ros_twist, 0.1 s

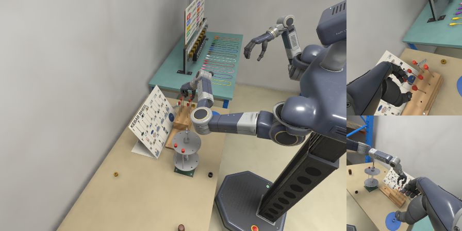R 332 -292 1232, 0 42 -91, 79 55 26, 50, tips 15 14 124, 21 80 125, 4 79 126, -12 80 122, -28 82 109. L 609 -50 1000, 0 1 -100, -97 26 0, 32, tips 14 -24 124, 24 -71 126, 6 -71 126, -10 -40 66, -21 -39 59. Base. Camera 165 760 1753, 41 -58 -71, -84 -55 -4

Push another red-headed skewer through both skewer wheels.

right_twist: {linear: {x: 0.000, y: 0.000, z: 0.000}, angular: {x: 0.00, y: 0.00, z: 0.00}}
right_gripper: {position: 0.050}
right_thumb: {thumb_x: 0.000, thumb_y: 0.000, thumb_z: 0.000}
right_index: {index_x: 0.000, index_y: 0.000, index_z: 0.000}
right_middle: {middle_x: 0.000, middle_y: 0.000, middle_z: 0.000}
right_ring: {ring_x: 0.000, ring_y: 0.000, ring_z: 0.000}
right_little: {little_x: 0.000, little_y: 0.000, little_z: 0.000}
left_twist: {linear: {x: 0.005, y: -0.005, z: -0.003}, angular: {x: 0.00, y: 0.00, z: 0.00}}
left_gripper: {position: 0.032}
left_thumb: {thumb_x: 0.000, thumb_y: 0.000, thumb_z: 0.000}
left_index: {index_x: 0.000, index_y: 0.000, index_z: 0.000}
left_middle: {middle_x: 0.000, middle_y: 0.000, middle_z: 0.000}
left_ring: {ring_x: 0.000, ring_y: 0.000, ring_z: 0.000}
left_little: {little_x: 0.000, little_y: 0.000, little_z: 0.000}
cmd_vel: {linear: {x: 0.000, y: 0.000}, angular: {z: 0.00}}
